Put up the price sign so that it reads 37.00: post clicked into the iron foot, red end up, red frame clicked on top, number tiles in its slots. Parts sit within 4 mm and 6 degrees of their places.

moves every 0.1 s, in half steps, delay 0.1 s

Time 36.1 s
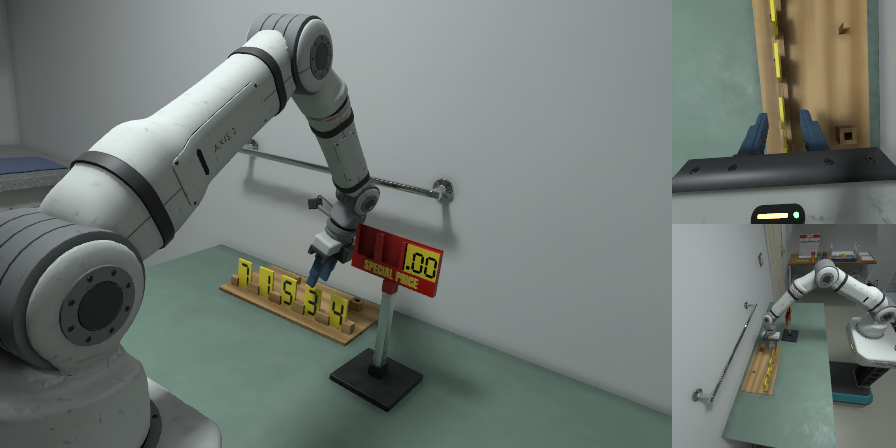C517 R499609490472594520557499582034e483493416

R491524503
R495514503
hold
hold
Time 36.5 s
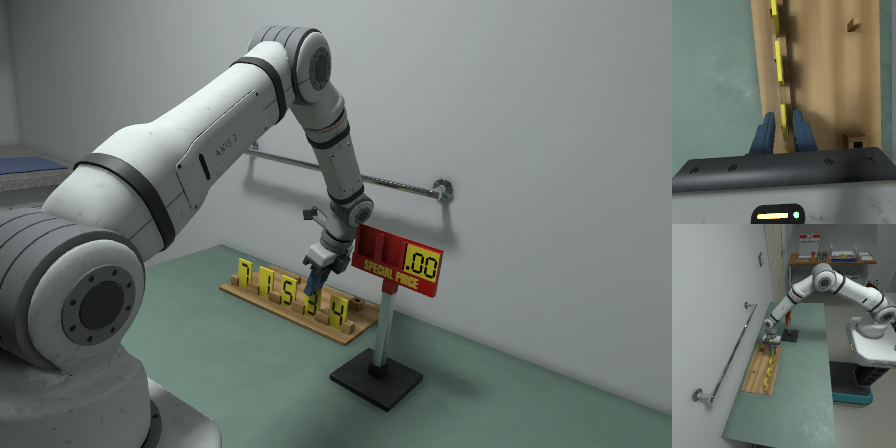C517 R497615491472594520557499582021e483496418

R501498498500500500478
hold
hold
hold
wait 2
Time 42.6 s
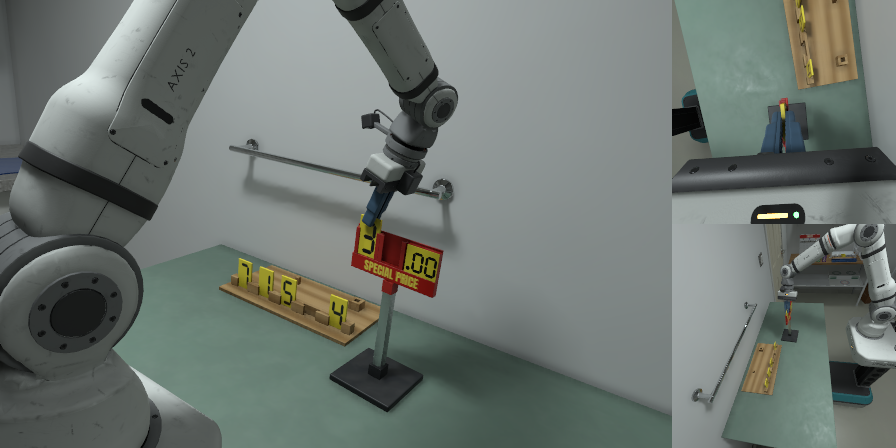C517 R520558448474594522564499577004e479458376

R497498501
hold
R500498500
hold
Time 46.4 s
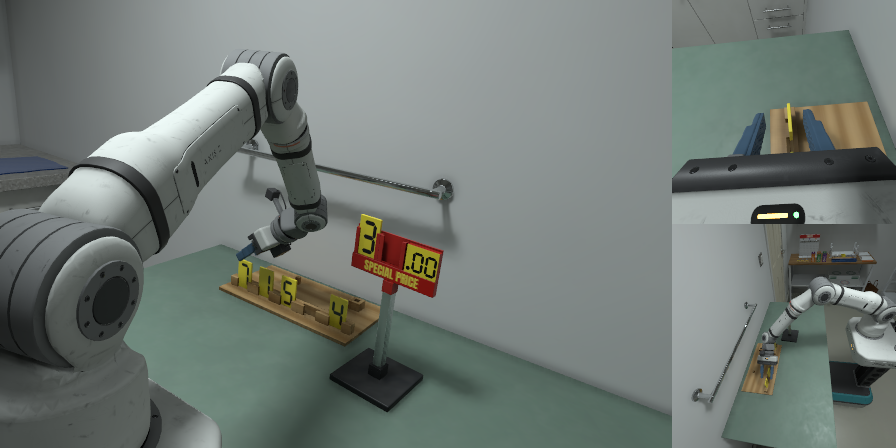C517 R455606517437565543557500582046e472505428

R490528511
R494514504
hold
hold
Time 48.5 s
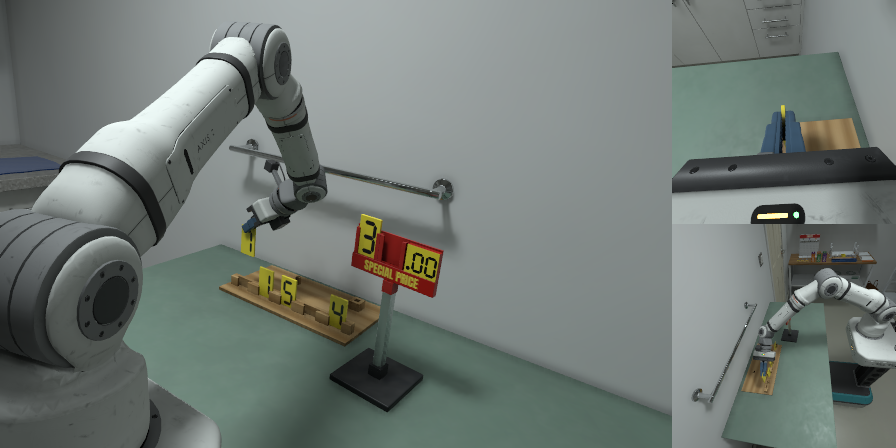C517 R455588519438565545558499582004e469496423

R569432455499502502500
R575442451
R577448449498502499500
R579452446498502499500
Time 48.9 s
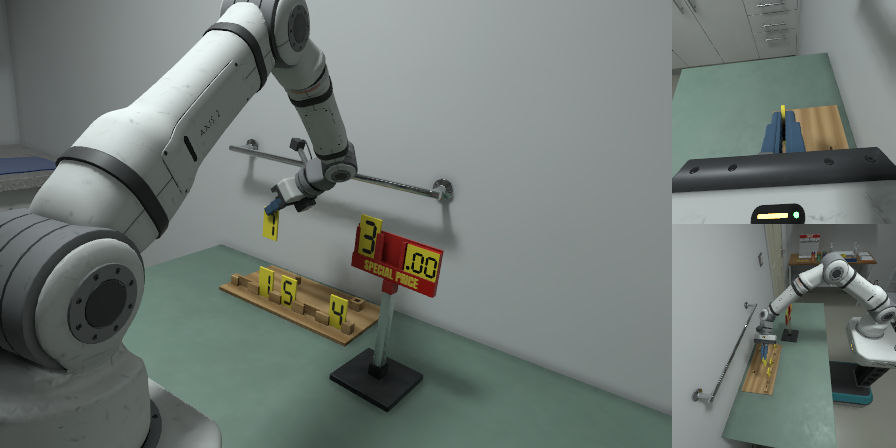C517 R468576511438564546559499581004e475485413

R579454444500502500500
R579456444500502500500
R579458444500502500500
R578460441
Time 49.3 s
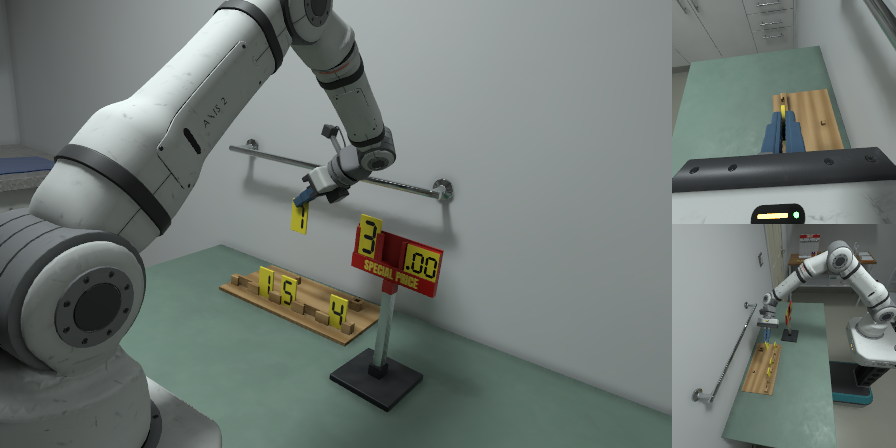C517 R487565497440564547561499580004e481477404

R578462439500502500500
R580462440
R579462437497502501500
R577462437
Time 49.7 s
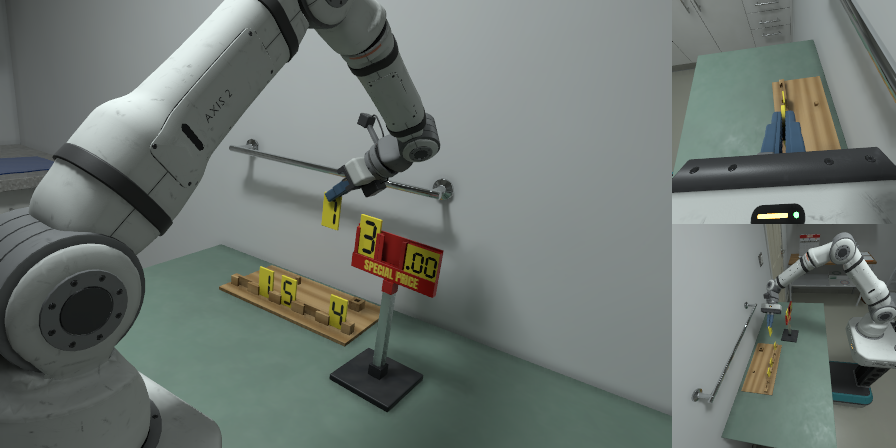C517 R504557484440564548562499579004e487473395

R577464437500502500500
R577464437
R576464434500502500500
R576466434
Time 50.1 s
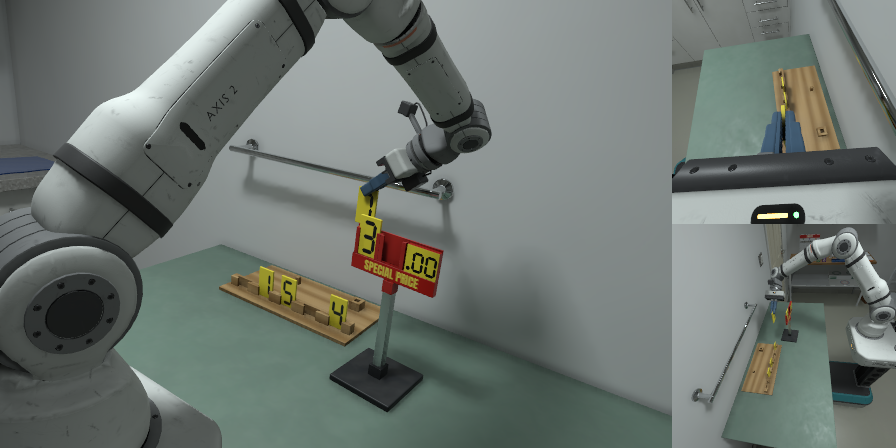C517 R521549471441564549563499578004e493471386

R574466434
R572466433
R569466436
R555474446
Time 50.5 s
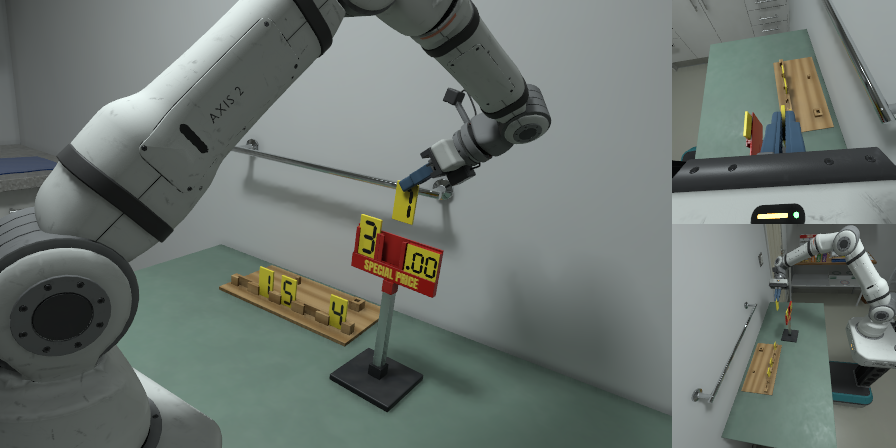C517 R537541456441564549563500577004e499471379

R538482462500502500500
R519490481
R506496494500500500500
hold
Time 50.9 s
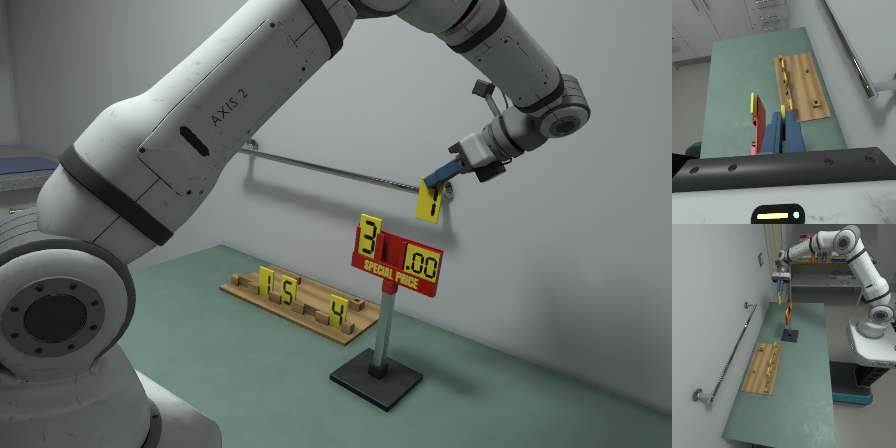C517 R544538449441564549564500577004e502471375

hold
R480498489
R461498477
R443496467
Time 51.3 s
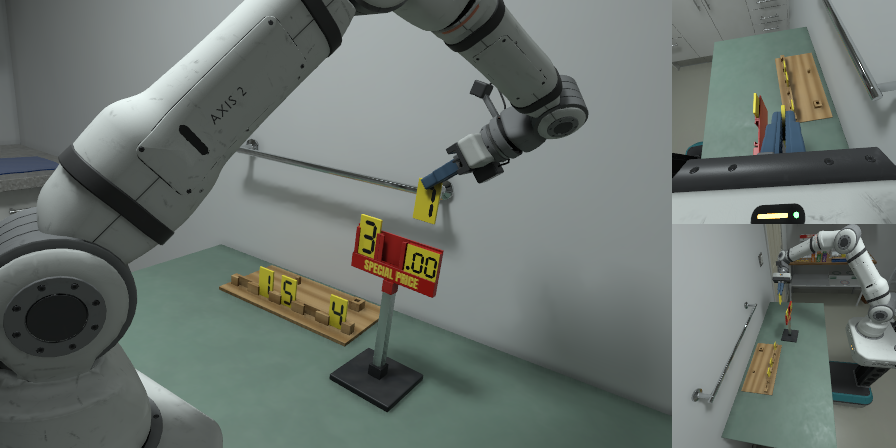C517 R543538449441564549564500577004e501470374

R440498464
R451506469
R469516479
R486520491
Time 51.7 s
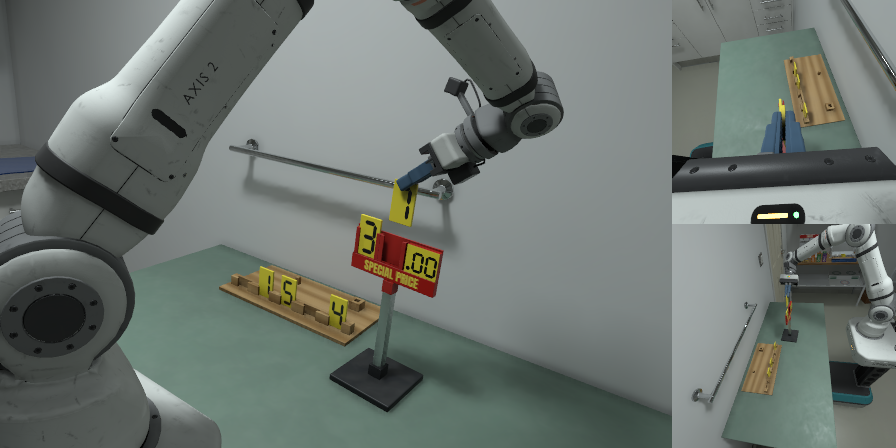C517 R530539441441564549564499577004e493463369

R497520497
R500518500
R500518500
R500518500
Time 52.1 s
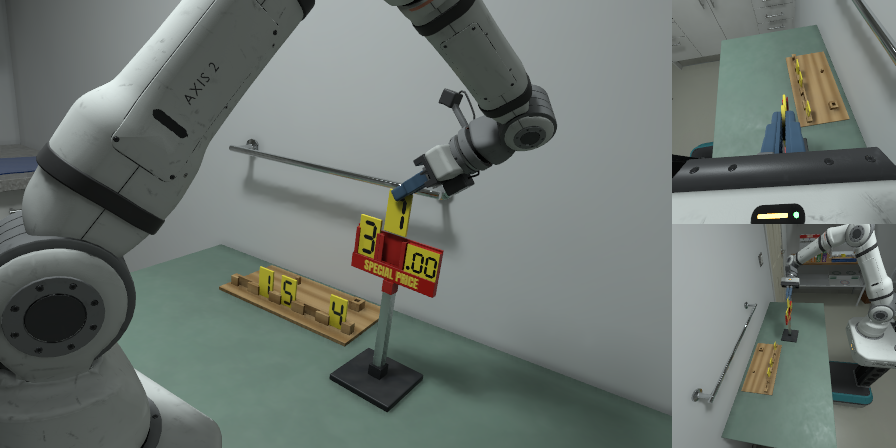C517 R530543441441564549564500577004e493463369

R500516500
R500510500
hold
R498500499
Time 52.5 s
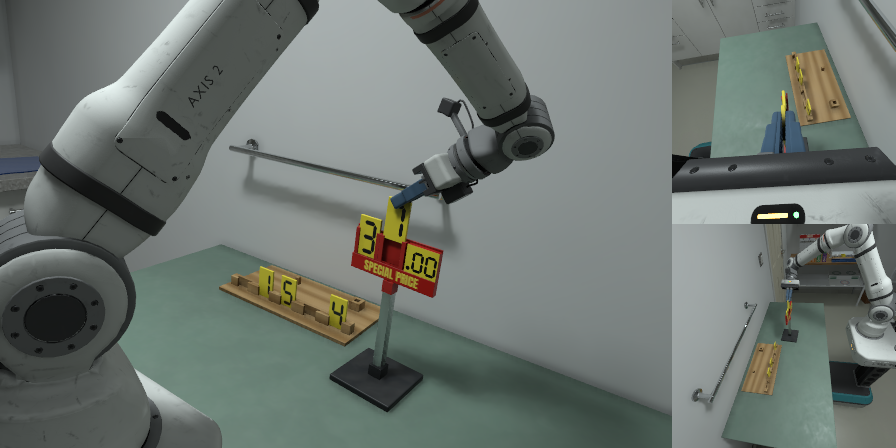C517 R530546441441564549564500577004e494463370

hold
R500502500
R500518500
R500538500
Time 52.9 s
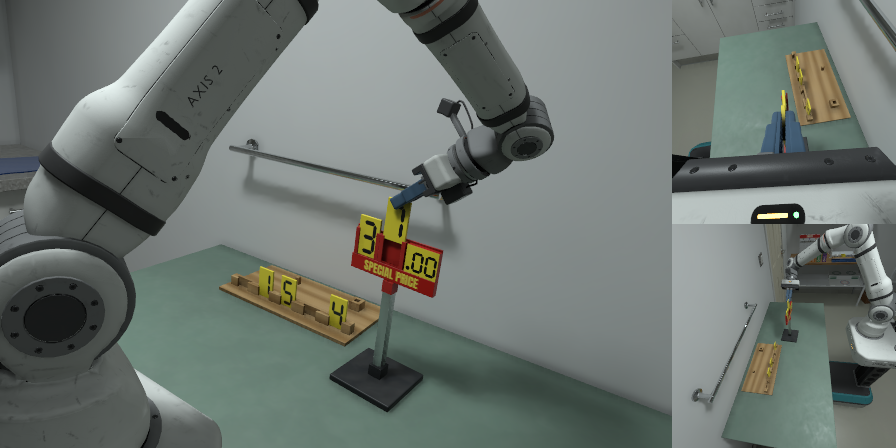C517 R530547441441564549564500577004e494463370

R500544500
R498540499
R498530499
R498522499
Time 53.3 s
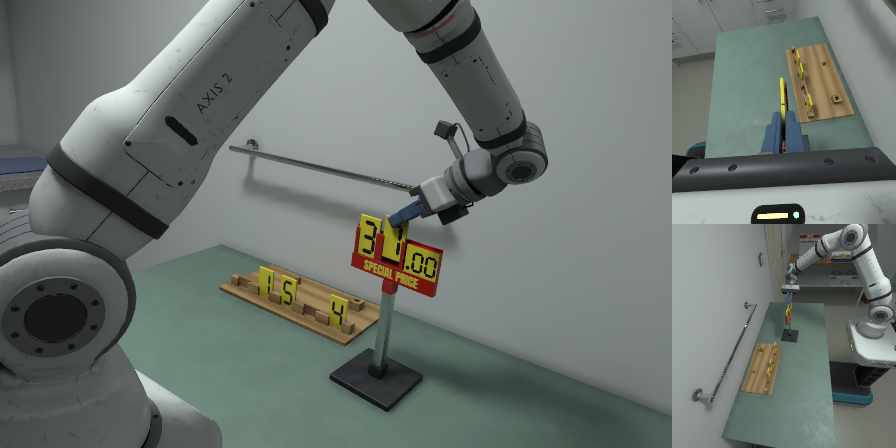C517 R530555441441564549564500577004e497466371

R500512500
hold
hold
R498500499500500500512
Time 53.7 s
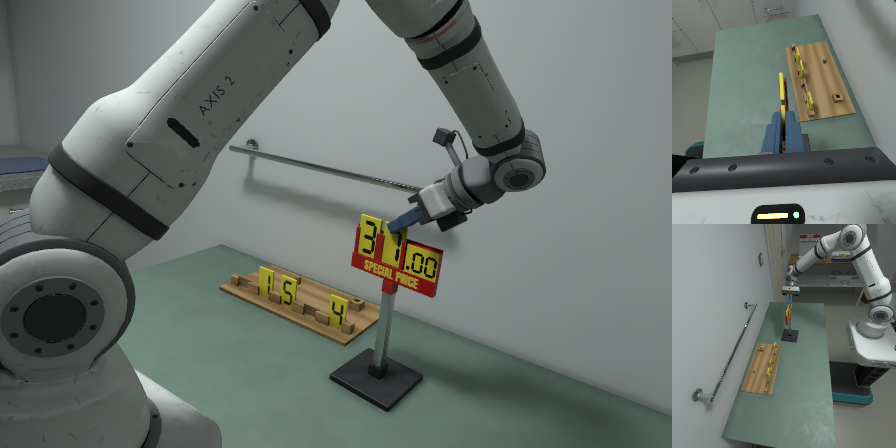C517 R530557441441564549564500577004e498467372

hold
hold
hold
hold
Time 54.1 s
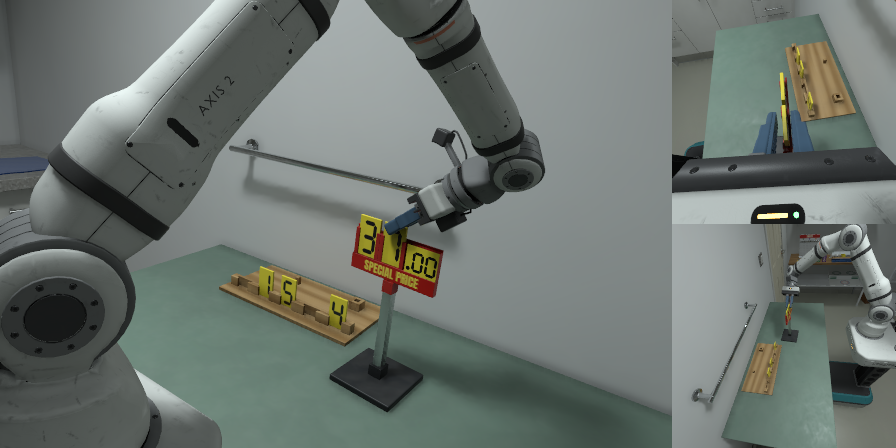C517 R529557441441565549564500577016e498467372

R500498500
hold
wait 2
R503476499500500500540
R506450496500500500540
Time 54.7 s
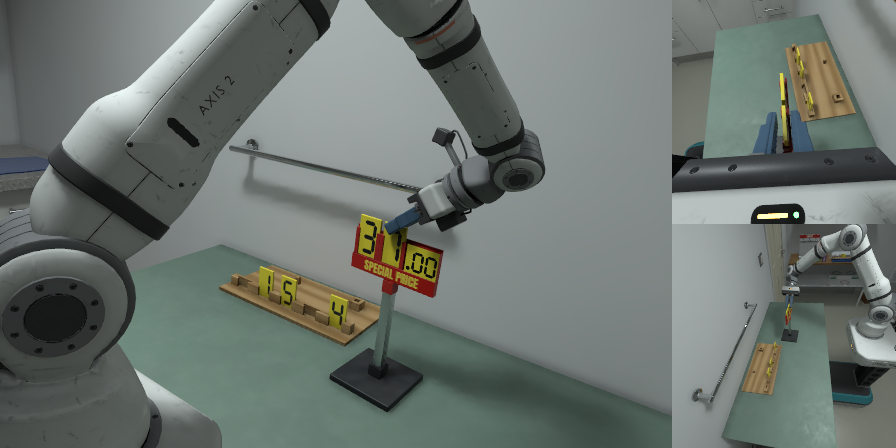C517 R529557441441564549564500577016e498467372

R520434483500500500540
R535430469500500500540
R548434461500500500539
R549440459
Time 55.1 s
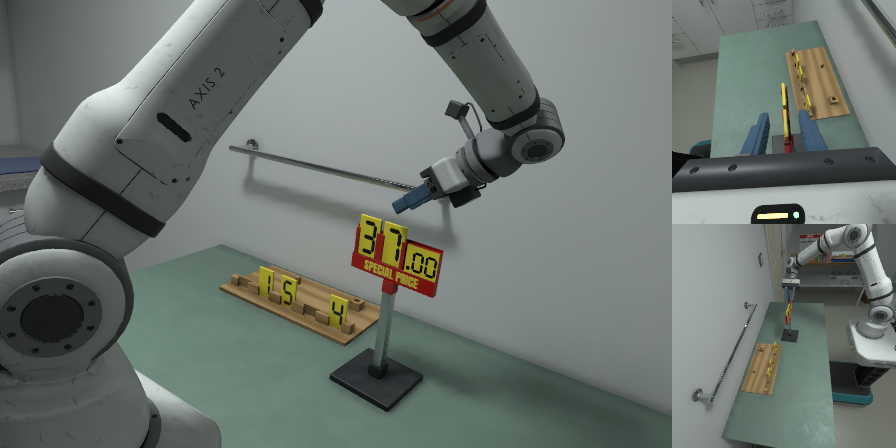C517 R532547438441565549564500577035e496464368

R540452467
R529464476
R515480486
hold
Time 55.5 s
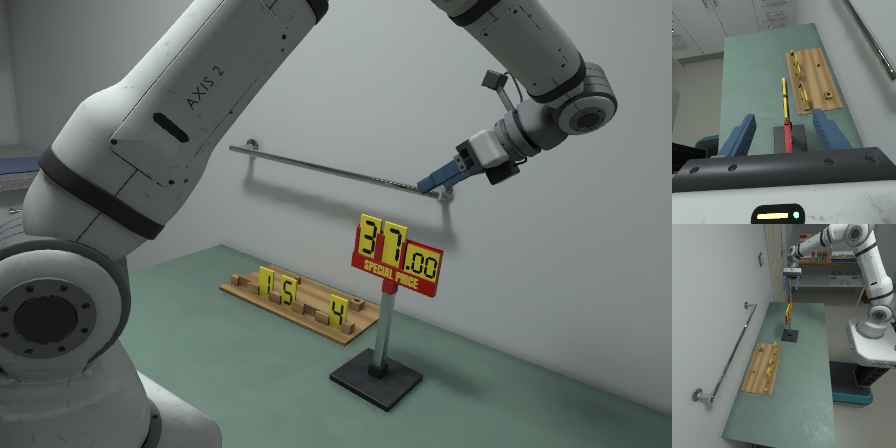C517 R542534430441565549564500577070e497464364

R500500500
hold
hold
hold
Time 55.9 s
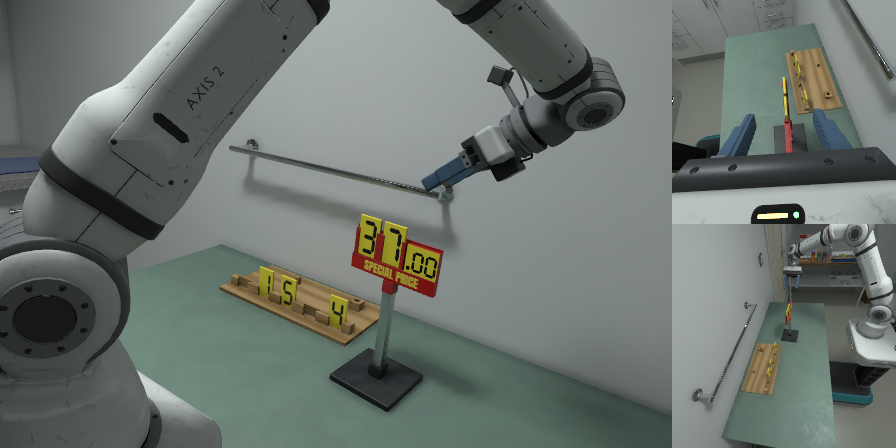C517 R543534429441565549564500577070e498464364

hold
hold
hold
hold
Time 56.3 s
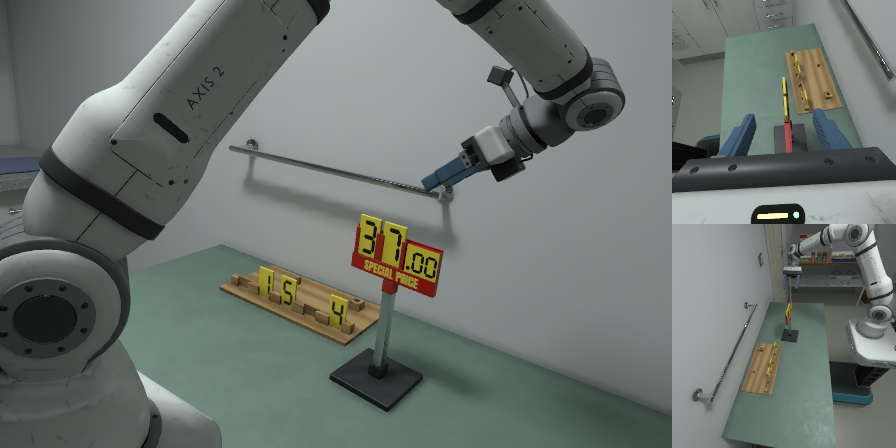C517 R543534429441565549564500577070e498464364

done
